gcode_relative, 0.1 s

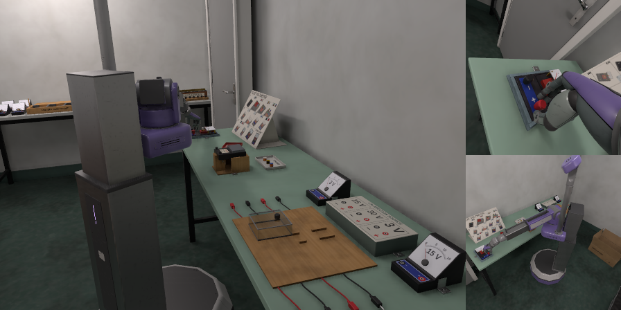R 628 511 45, -1 -1 -100, 100 9 -1, 24, tips 15 28 122, 24 68 123, 6 67 123, -9 31 77, -18 31 68. Base. Camera -777 -1274 606, 67 68 -31, 71 -71 -4

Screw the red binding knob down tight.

G91 G1 X-0.3 Y-0.2 Z0.3 A0.0 B0.0 C10.3 S24.6
M100 (little) -0.2 0.3 1.6
